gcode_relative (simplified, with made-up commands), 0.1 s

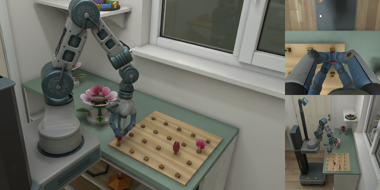R 334 -35 73, -19 0 -98, 70 70 -14, 4, tips 0 -9 157, 10 0 158, 0 14 157, -14 0 157. Base. Camera -416 -664 771, 73 51 -47, 59 -81 4

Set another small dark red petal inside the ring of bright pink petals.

G91 G1 X0.1 Y0.0 Z3.8 A0.0 B0.0 C0.0 S0.0
M100 (thumb) 0.0 1.0 -0.6
M100 (index) -1.0 0.0 -1.0
M100 (middle) 0.0 -1.1 -0.5
M100 (ring) 1.1 0.0 -0.5
